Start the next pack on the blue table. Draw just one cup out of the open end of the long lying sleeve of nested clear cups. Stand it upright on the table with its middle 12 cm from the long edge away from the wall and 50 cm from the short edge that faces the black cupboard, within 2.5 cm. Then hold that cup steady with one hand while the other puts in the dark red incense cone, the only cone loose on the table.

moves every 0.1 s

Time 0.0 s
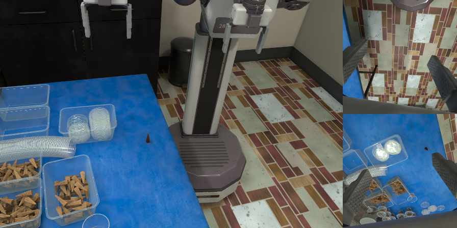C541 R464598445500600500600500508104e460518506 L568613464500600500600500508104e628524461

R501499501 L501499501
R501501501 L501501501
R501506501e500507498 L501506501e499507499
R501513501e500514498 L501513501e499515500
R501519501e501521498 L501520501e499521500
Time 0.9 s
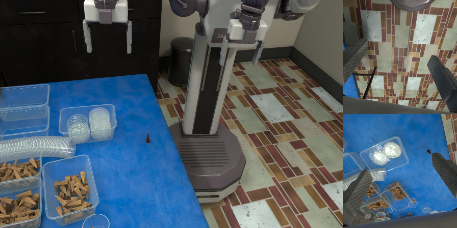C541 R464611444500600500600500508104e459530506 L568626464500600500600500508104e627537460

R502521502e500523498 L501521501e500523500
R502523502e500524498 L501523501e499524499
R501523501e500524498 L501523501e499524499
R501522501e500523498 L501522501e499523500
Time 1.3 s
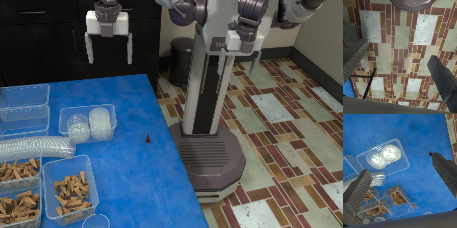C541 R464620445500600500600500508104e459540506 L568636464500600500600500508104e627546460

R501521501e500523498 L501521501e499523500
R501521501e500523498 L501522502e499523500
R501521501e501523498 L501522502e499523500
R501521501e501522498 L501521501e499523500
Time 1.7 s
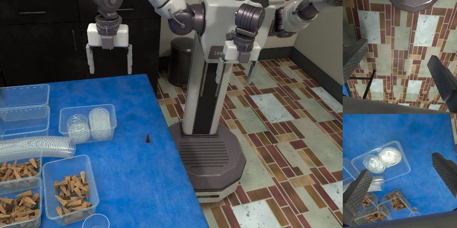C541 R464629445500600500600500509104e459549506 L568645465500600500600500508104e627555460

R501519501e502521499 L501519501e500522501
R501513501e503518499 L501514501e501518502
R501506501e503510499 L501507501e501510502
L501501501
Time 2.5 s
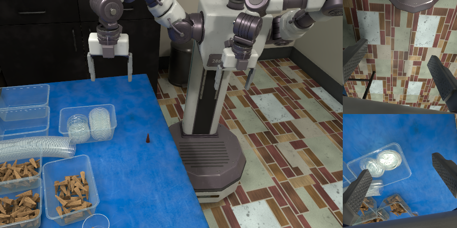C541 R464635445500600500600500508104e460555506 L568650464500600500600500508104e628562461

R495503493500501501460
R488507484500502501460
R480514473500503501460
R475518466500504501460
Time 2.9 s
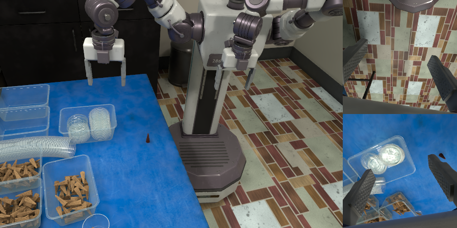C541 R460638438499600501600500506086e461557500 L568650465500600500600500508104e628562461

R471520461499505502460
R470520460499505503460
R470520459499505503460
R470520459499505502460
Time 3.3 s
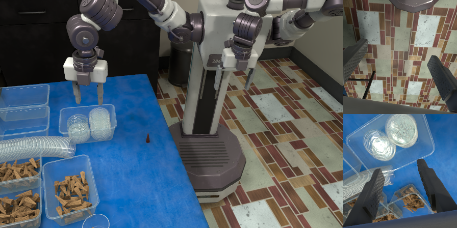C541 R448646422497600501600503499051e464562482 L568651464500600500600500508104e628562461

R469521459499504502460
R471522461499504502460
R479525471499503502500
R487528482499502502500
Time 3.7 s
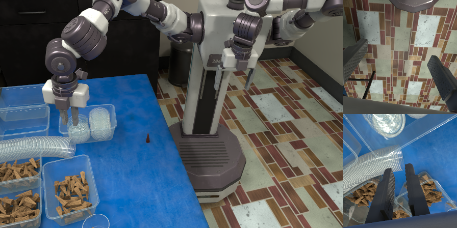C541 R438656406495600501600505494015e469573464 L568651464500600500600500508104e628562461

R495527494499501501500
R499522499
R501512501
hold
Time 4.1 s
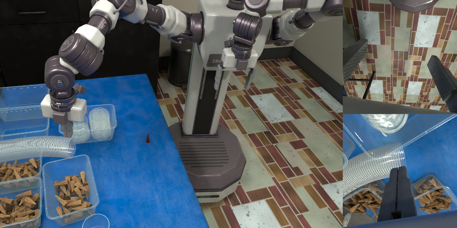C541 R436665405494600500600506493000e467578462 L568650465500600500600500508104e628562461

hold
hold
R501499501
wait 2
R502498502
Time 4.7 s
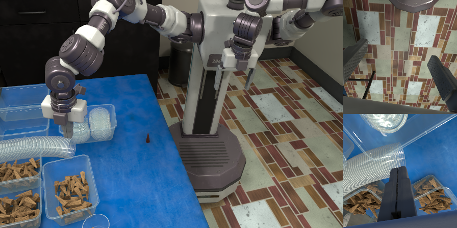C541 R436665404494600500600506493000e467578462 L568651464500600500600500508104e628562461

hold
hold
hold
R499505501500501500500
R497510500
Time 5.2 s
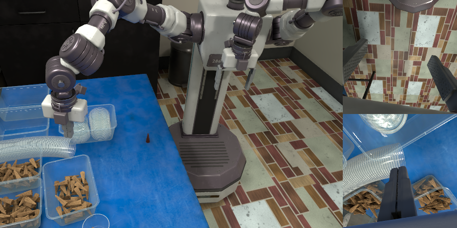C541 R436665405494600500600506493000e466578462 L568651464500600500600500508104e628562461

R497512500500501500500
R500510500
R501510502
R502508502
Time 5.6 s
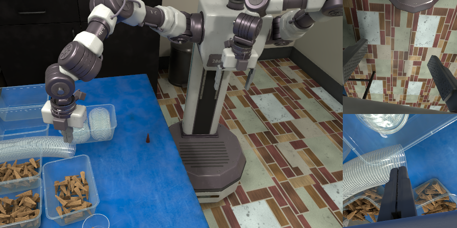C541 R435670404495600500600505492000e465581462 L568651464500600500600500508104e628562461

R501505502
R500505502500500500508
R500504502
hold
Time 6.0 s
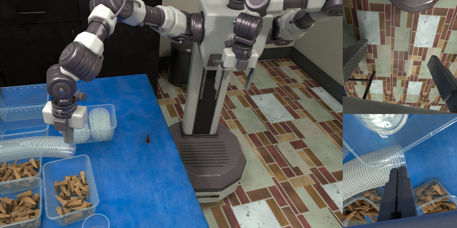C541 R436671404494600500600506492002e465581462 L568651465500600500600500508104e628562461

hold
R498503502
R498496502
R499489502
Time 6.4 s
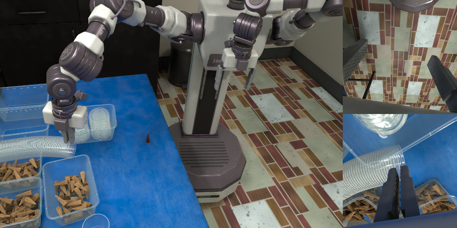C541 R436671404494600500600505492006e465581462 L568651464500600500600500508104e627562461

R500488501
hold
R502497502
hold
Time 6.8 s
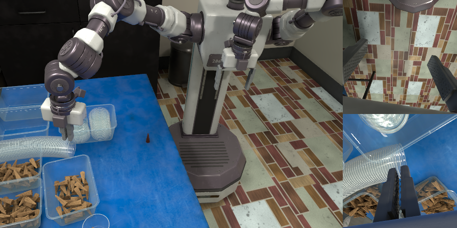C541 R435668404495600500600505492006e466580462 L568651465500600500600500508104e628562461

hold
R499501501500500500494
R498503501
R498505501
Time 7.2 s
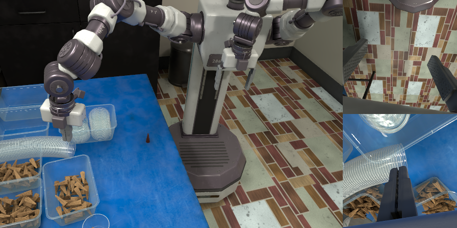C541 R435669404495600500600505492000e466581462 L568651464500600500600500508104e628562461

R500505501
R501506501
R501507501
hold
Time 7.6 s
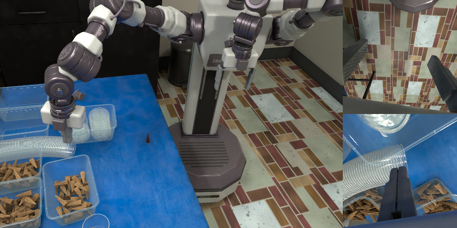C541 R435671404494600500600506492000e465582461 L568650465500600500600500508104e628562461

R501505502501500500506
hold
R500502502
R499496502
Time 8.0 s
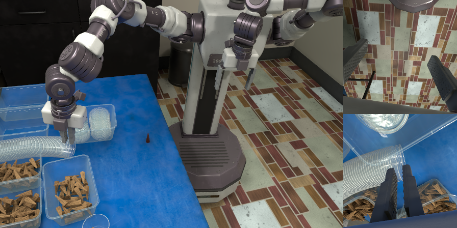C541 R435670404494600501600506492012e466582461 L568651465500600500600500509104e628562461

R498490502
R499489501
hold
hold
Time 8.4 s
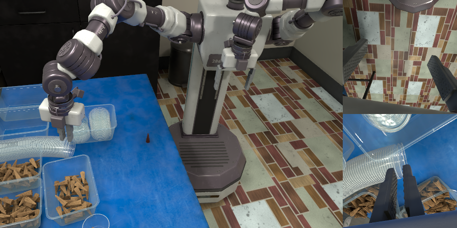C541 R434668404494600501600506492012e466581461 L568651465500600500600500508104e627562461

R502498501
hold
R502500501500500500488
R503502501
R503504501
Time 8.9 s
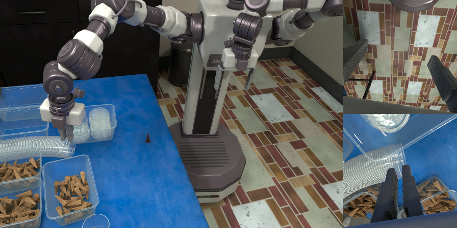C541 R435668404494600501600506492007e466581461 L568651464500600500600500508104e628562461

R502506501
R501507501
R501507501
R501505501
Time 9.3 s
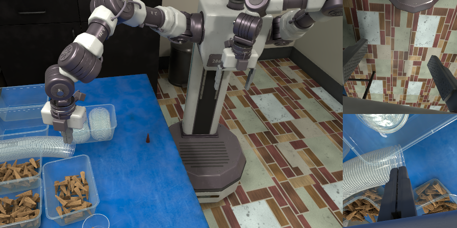C541 R435671404494600501600506492000e466582461 L568651465500600500600500508104e628562461

hold
R501504501500500499511
hold
R500498502
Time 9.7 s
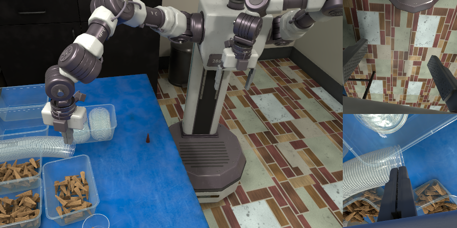C541 R436671404495600501600505492002e466582460 L568651465500600500600500508104e628562461

R500490502
R500488501
R501490501
hold
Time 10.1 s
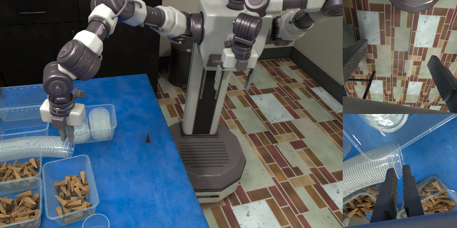C541 R435668404495600501600505492011e466581461 L568651464500600500600500508104e628562461

hold
hold
R498501501500500501489
R496503502
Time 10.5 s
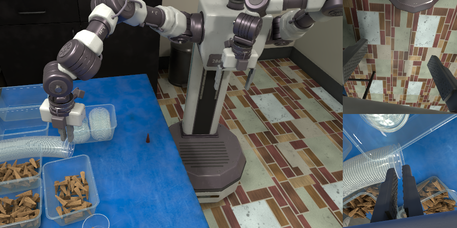C541 R435668404495600501600505492008e466581461 L568651464500600500600500508104e628562461

R497505502
R499506502
R501507501
R501507501
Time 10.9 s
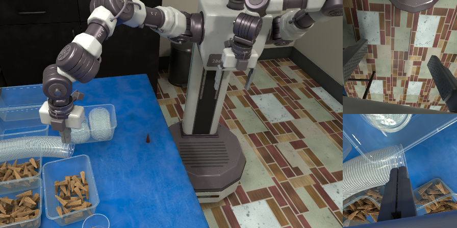C541 R434671404494600501600506492000e466582460 L568651465500600500600500508104e628562461

hold
R501504502500500500517
hold
R500501502
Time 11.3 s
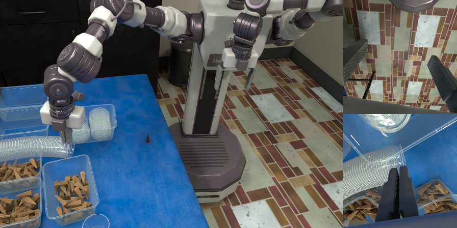C541 R434671404494600500600506492007e465582461 L568651465500600500600500508104e628562461

R500494502
R500489501
R500488501
hold
